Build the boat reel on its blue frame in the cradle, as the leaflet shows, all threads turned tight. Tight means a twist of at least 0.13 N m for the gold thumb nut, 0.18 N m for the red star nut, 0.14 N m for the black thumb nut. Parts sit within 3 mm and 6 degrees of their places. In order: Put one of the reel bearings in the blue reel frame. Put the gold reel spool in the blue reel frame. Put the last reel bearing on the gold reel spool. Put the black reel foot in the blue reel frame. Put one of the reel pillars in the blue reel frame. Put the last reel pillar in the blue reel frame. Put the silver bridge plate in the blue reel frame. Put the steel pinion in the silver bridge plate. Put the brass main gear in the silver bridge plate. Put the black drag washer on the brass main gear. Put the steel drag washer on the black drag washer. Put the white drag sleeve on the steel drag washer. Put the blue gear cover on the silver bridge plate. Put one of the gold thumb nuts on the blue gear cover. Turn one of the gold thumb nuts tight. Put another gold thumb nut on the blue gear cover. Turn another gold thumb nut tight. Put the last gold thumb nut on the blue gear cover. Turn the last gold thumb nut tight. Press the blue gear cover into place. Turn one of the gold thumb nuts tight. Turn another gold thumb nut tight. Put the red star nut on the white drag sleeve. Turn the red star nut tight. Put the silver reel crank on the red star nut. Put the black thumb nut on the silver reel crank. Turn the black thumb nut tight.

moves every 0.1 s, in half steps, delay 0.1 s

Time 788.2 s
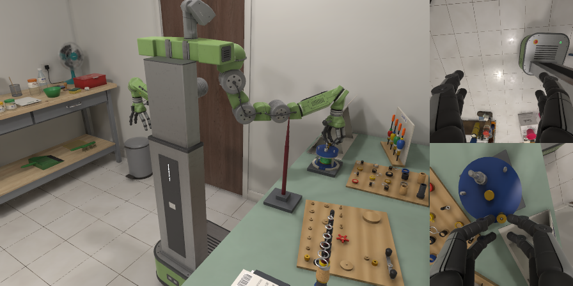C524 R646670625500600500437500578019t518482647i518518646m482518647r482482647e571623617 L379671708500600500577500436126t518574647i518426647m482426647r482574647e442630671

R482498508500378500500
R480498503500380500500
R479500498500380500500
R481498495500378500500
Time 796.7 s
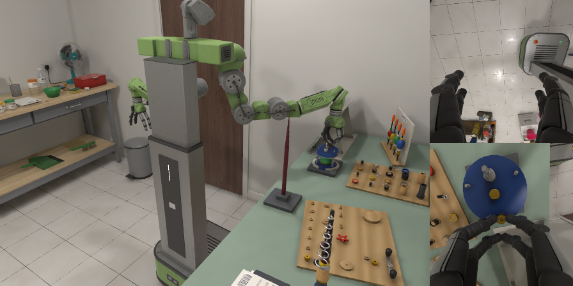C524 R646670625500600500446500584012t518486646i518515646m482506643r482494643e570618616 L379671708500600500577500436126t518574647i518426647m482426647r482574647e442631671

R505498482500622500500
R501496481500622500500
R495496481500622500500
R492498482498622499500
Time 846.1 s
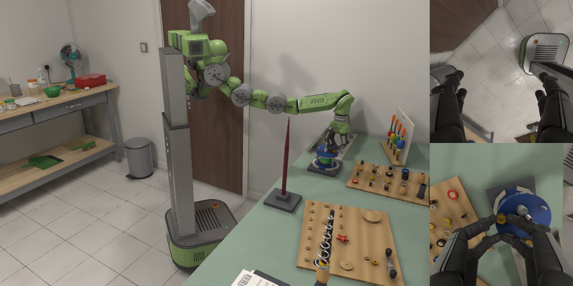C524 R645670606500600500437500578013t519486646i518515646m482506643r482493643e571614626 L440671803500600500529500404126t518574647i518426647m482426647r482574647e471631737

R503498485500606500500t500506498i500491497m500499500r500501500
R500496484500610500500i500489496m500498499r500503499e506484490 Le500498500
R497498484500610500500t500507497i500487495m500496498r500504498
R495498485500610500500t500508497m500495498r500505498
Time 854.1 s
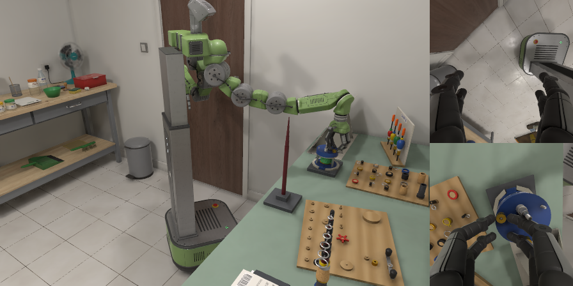C524 R645670606500600500433500575020t518482647i518518647m482517647r482482646e570615626 L440671803500600500529500404126t518574647i518426647m482426647r482574647e471631737

hold
Rt500506500i500494500m500495500r500505500
hold
Rm500495500
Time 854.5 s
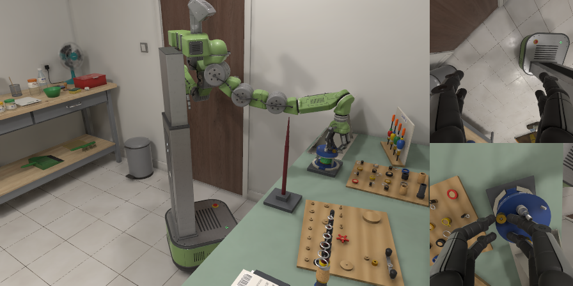C524 R645670606500600500433500575016t518484647i518516647m482516647r482484647e570614626 L440671803500600500529500404126t518574647i518426647m482426647r482574647e471631737

Rt500503499i500495498m500497499r500502499
Rt500506497i500490495m500493497r500506497
Rt500509495i500486493m500490495r500510495
R500498498500524500500
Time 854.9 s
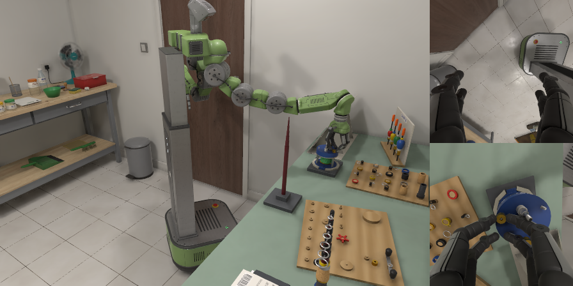C524 R645670606500600500433500575013t518485647i518515647m482508644r482491644e570614626 L440671803500600500529500404126t518574647i518426647m482426647r482574647e471631737

R502496491500566500500t500509496m500494497
R503496487498598500500t500508497i500489496m500498499r500502499
R503496485498610498500t500507498i500490497m500499500r500501500
R498496484500610498500t500508497i500489496m500498499r500502500e500486492
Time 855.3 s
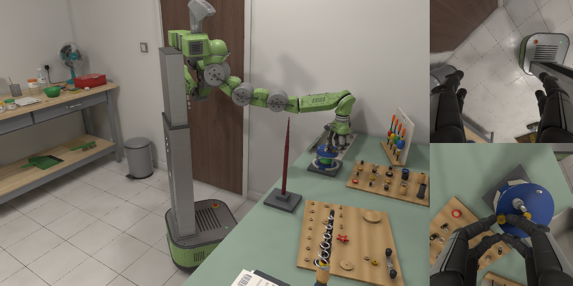C524 R646670604500600499487500599013t518486646i518515647m482506643r482493643e571611625 L440671803500600500529500404126t518574647i518426647m482426647r482574647e471631737

R494496483500610500500i500487495m500496499r500503499e498490490
R493496485500610500500t500509496i500486494m500496498r500504498e500492492
R491496486500612500500
R487496487500612500500m500496498
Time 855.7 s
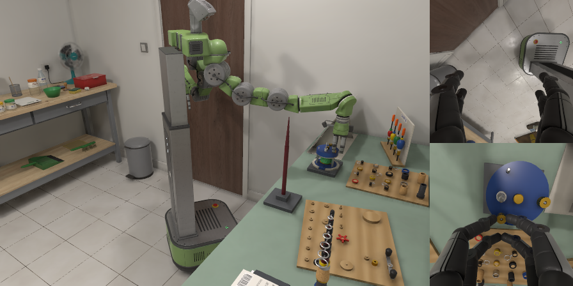C524 R645670600500600500562500578013t518486646i518515647m482506643r482493643e571609623 L440671803500600500529500404126t518574647i518426647m482426647r482574647e471631737

R483496489500610500500
R482496494500610498500
R481496496500610498500
R483496498500586500500t500504498i500493497m500498499r500502499
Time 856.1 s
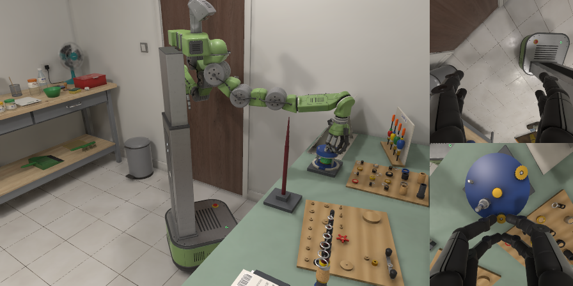C524 R642670599500600500598500521013t518486646i518515646m482506643r482493643e569608623 L440671803500600500529500404126t518574647i518426647m482426647r482574647e471631737

R490496500500544500500t500501500i500500501m500499500r500501500
Rt500499500i500501500m500501500r500499500
Rt500499500i500502500m500502500r500498500
R498498500t500498500i500502500m500503500r500497500
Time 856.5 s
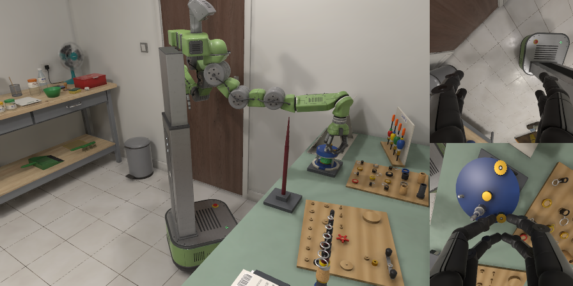C524 R641670599500600499600500491016t518484647i518517647m482507644r482492643e567608623 L440671803500600500529500404126t518574647i518426647m482426647r482574647e471631737

Ri500502500
Ri500501500
Rm500505501r500496501
R500498502500478500500m500506502r500495502
R507498503500434500500m500507503r500494503
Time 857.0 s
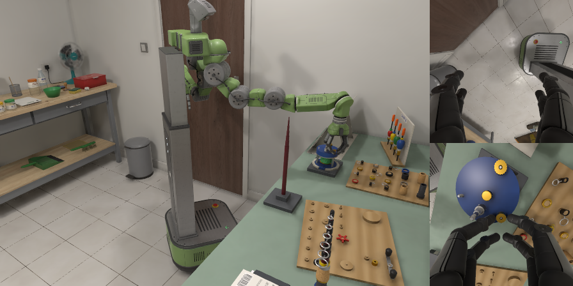C524 R641670599500600499600500493019t518483647i518518647m482511644r482489644e568608623 L440671803500600500529500404126t518574647i518426647m482426647r482574647e471631737

R513498503500402500500m500505502r500495502
R514498507500390500500t500499500e516506500 Le500498500
R512498510500390500500m500502501
R511496512500390500500m500501500
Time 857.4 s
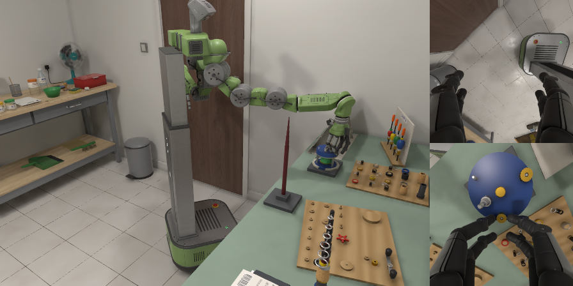C524 R643670599500600500587500549020t518483647i518518647m482516646r482483646e570608623 L440671803500600500529500404126t518574647i518426647m482426647r482574647e471631737

R507494515500390500500m500501500
R504498518500390500500
R500498518500388500500
R498498517500388498500
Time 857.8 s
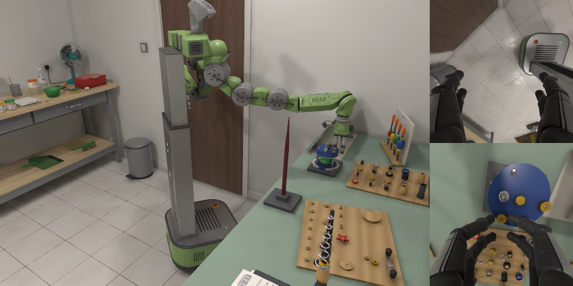C524 R646670602500600500517500599020t518482647i518518647m482518647r482483646e572610624 L440671803500600500529500404126t518574647i518426647m482426647r482574647e471631737

R494500518500390500500
R492498518500390500500
R491498514500414500500
R493498508500456500500
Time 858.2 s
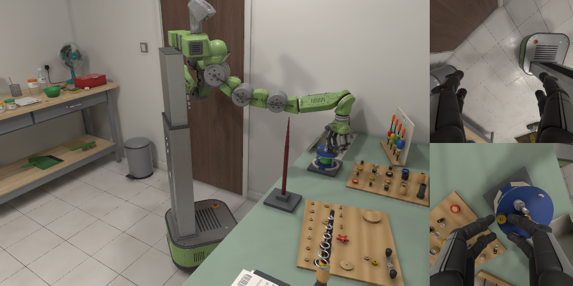C524 R645670606500600500442500582020t518482647i518518647m482518647r482483646e570614626 L440671803500600500529500404126t518574647i518426647m482426647r482574647e471631737

R496496501500488500500
hold
R498498498r500499500
Ri500500499
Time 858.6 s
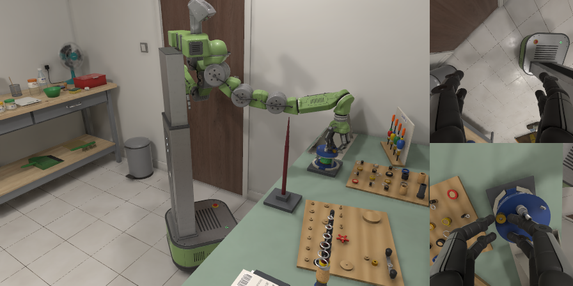C524 R645670606500600500433500575020t518482647i518518647m482518647r482483646e570614626 L440671803500600500529500404126t518574647i518426647m482426647r482574647e471631737

Rt500506500i500494500m500495500r500504501
Rr500504500
Ri500495500m500495500r500505500
Rt500502499i500497498m500498499r500502499
Rt500505497i500492496m500494497r500506497
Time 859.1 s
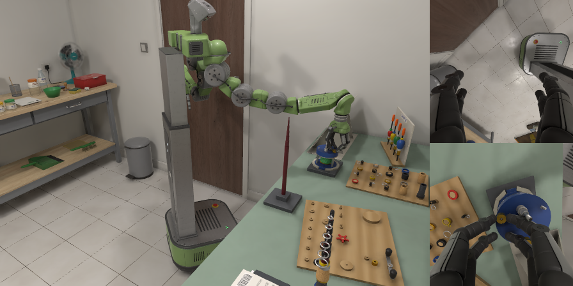C524 R645670606500600500434500575014t518485647i518516648m482513647r482486647e570614626 L440671803500600500529500404126t518574647i518426647m482426647r482574647e471631737

hold
R500498498500524500500t500504498i500494498m500498499r500503499
R502498491500566500500
R503496487500598498500e505484495
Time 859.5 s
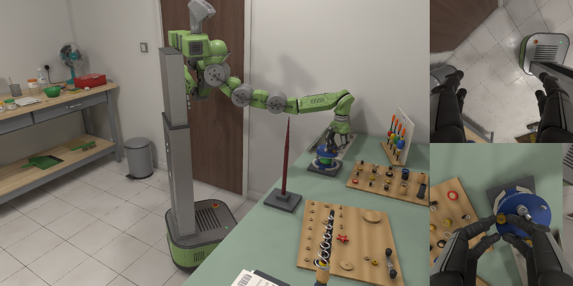C524 R645670606500600500438500579013t518485646i518515646m482509644r482491644e571614626 L440671803500600500529500404126t518574647i518426647m482426647r482574647e471631737

R503496485500608498500i500494498m500499500e503484493
R498498484500610500500t501505498i500492497r500502499e502484491
R497498484500610500500t501506498i500491497m500497499r500503499e502486491
R493498485500610500500t500507497i500489496m500496498r500504498e500494492
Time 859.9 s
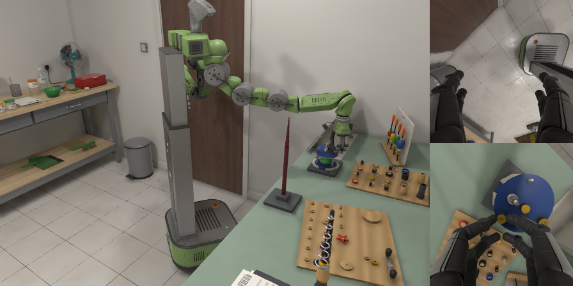C524 R646670602500600500517500599013t518486646i518515646m482509644r482491644e572610624 L440671803500600500529500404126t518574647i518426647m482426647r482574647e471630737

R489496486500610500500t500508497i500488495m500495498r500505498e494494493 Le500502500
R487496487500612500500t500509497i500487495m500495498r500505498
R483496489500612500500
R482498494500610500500
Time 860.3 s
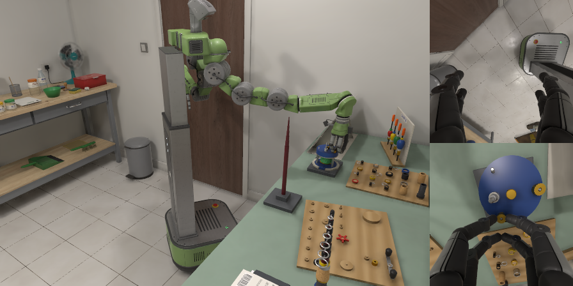C524 R644670599500600500582500557013t518486646i518515646m482506643r482493643e570609623 L440671803500600500529500404126t518574647i518426647m482426647r482574647e471631737

R481498496500610500500
R485496499500586500500t500504498i500493497m500498499r500502499
R492496500500544500500t500500499i500500501m500499500r500501500
Rt500499500i500501500m500501500r500499500
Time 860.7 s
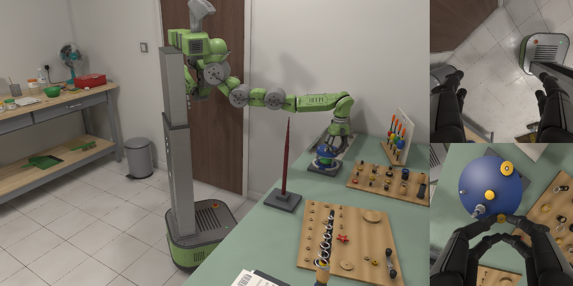C524 R641670599500600500600500497013t519486647i518515646m482506643r482493643e568608623 L440671803500600500529500404126t518574647i518426647m482426647r482574647e471631737

Rt500499500i500502500m500502500r500498500
R496498501500500500500t500498500i500502500m500503500r500497500
Ri500503500
Ri500502500
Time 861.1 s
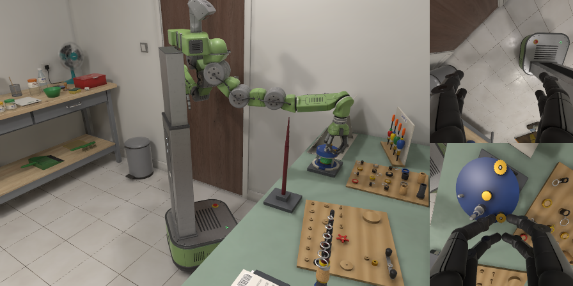C524 R641670599500600500600500491018t519483647i518517647m482509644r482491644e568608623 L440671803500600500529500404126t518574647i518426647m482426647r482574647e471631737

Rm500503501r500497501
R502498502500476500500i500499500m500505502r500495502
R509498502500434500500i500499500m500506502r500494502
R513498505500402498500m500506502r500495502
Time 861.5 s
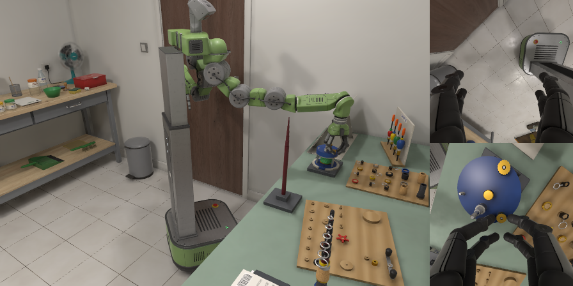C524 R641670599500600500600500503020t519482646i518518647m482512645r482487645e568608623 L440671803500600500529500404126t518574647i518426647m482426647r482574647e471631737

R514498507500390498500r500496501
R510498510500390500500m500503501
R509496512500390500500
R507498515500390500500e506510507
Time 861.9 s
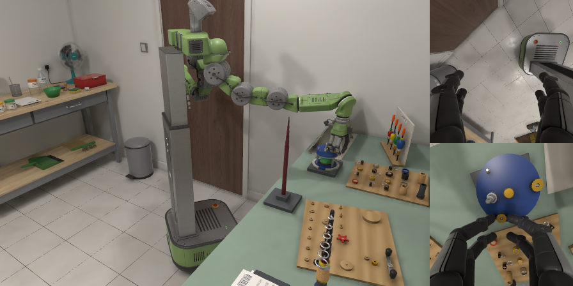C524 R645670600500600500569500572019t519482646i518518647m482517646r482483646e570608623 L440671803500600500529500404126t518574647i518426647m482426647r482574647e471631737

R506498517500388500500
R502496518500388500500
R498494517500390498500
R492500518500390500500
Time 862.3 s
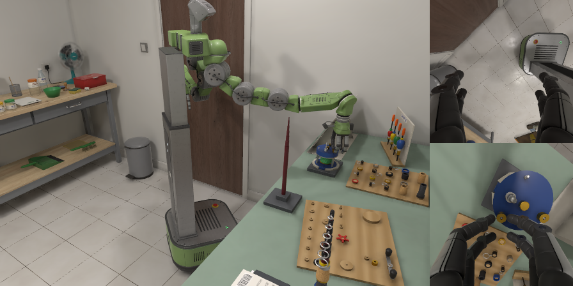C524 R646670604500600500487500599019t519482646i518518647m482517647r482482646e571611625 L440671803500600500529500404126t518574647i518426647m482426647r482574647e471631737

R491498516500390500500
R492498512498414500500
R493500508500456500500
R497498503500488500500
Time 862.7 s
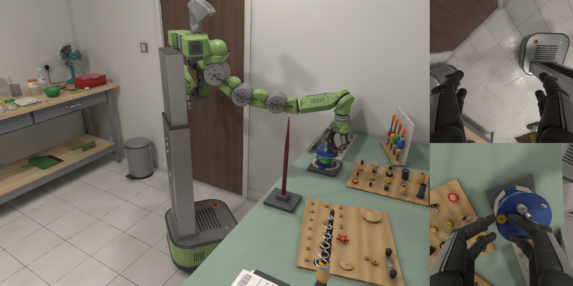C524 R645670606500600500435500576019t519482646i518518647m482517647r482482646e571614626 L440671803500600500529500404126t518574647i518426647m482426647r482574647e471631737

hold
Ri500501500
Rt500505500i500495500m500495500r500504500
hold
Rt500505500i500495500m500495500r500504500
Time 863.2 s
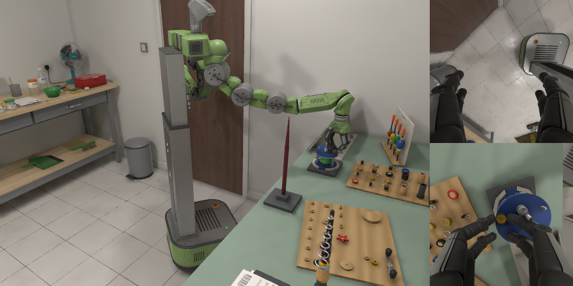C524 R645670606500600500434500575016t519484647i518517647m482516647r482484646e571614626 L440671803500600500529500404126t518574647i518426647m482426647r482574647e471631737

Rt500502499i500497498m500498499r500501499
Rt500505497i500491496m500495497r500505497
Rt500508496i500487494m500491495r500509496
R500498498500524498500t500506498i500490497m500494498r500506498
R502496491500566498500t500503499i500494498m500500501r500500501
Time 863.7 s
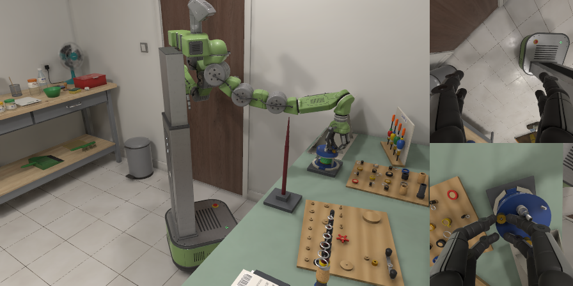C524 R645670606500600500434500575013t519486646i518515646m482509644r482490644e571614626 L440671803500600500529500404126t518574647i518426647m482426647r482574647e471631737

R503496487500596500500t500504499i500493498m500502501r500498501
R503496485500608500500t500505498i500492497m500501500r500500501e506480490
R498496484500610500500t500506498i500490497m500498499r500502499e502486491
R497498484500612500500t500507497i500489495m500496498r500504498e498488492
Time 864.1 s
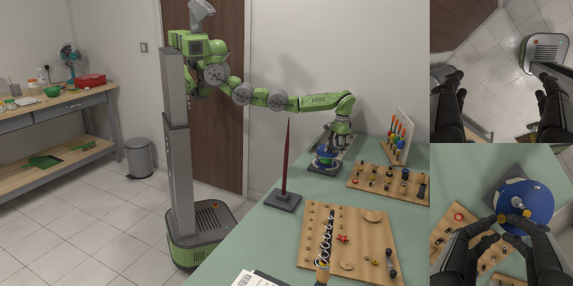C524 R646670603500600500497500600013t518486646i518515647m482508644r482491644e572611624 L440671803500600500529500404126t518574647i518426647m482426647r482574647e471631737

R493496485500612498500t500508497i500488495m500495498r500505498
R489498486500610498500i500486495m500495498r500505498
R487496487500610500500i500487495
R483496489502610500500
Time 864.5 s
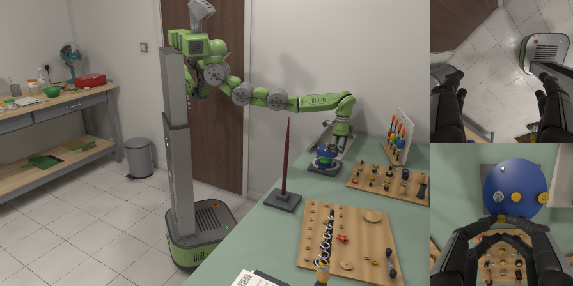C524 R645670600500600500569500572013t518486646i518515646m482506643r482493643e570609623 L440671803500600500529500404126t518574647i518426647m482426647r482574647e471631737

R482498494502610500500
R481498496500610500500
R484496500500588500500t500504498i500493498m500498499r500502499
R490498500500544500500t500501500i500501500m500499500r500501500
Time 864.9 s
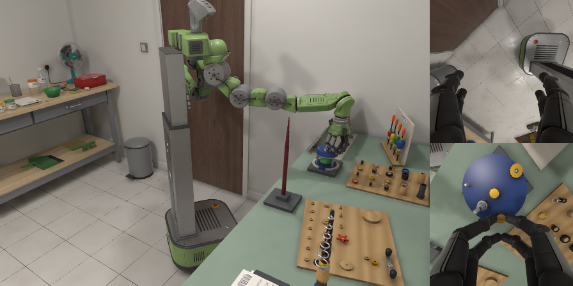C524 R642670599500600500600500503013t518486646i518514646m482506643r482493643e567608623 L440671803500600500529500404126t518574647i518426647m482426647r482574647e471631737

R496498499500512500500t500499500m500501500r500499500
Rt500498500i500502500m500502500r500498500
Rt500498500i500502500m500503500r500497500
Rt500498500
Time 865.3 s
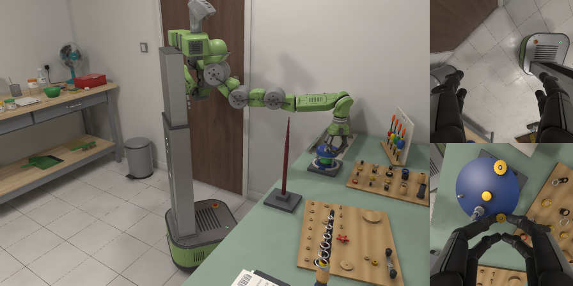C524 R641670599500600500600500491017t518484647i518516647m482507643r482492644e567608623 L440671803500600500529500404126t518574647i518426647m482426647r482574647e471631737

Rm500503501r500497501
Rm500506502r500495502
R501498504500476500500m500507502r500494502e504508501 Le500498500
R507498503500434500500m500506502r500494502
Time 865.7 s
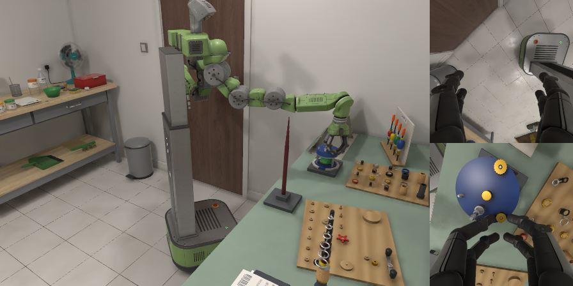C524 R641670598500600500600500493020t518482647i518518647m482512645r482488645e567608623 L440671803500600500529500404126t518574647i518426647m482426647r482574647e471631737

R513498505500402500500m500505501
R516496507500392500500m500503501
R512498510500390500500
R509496512500390498500
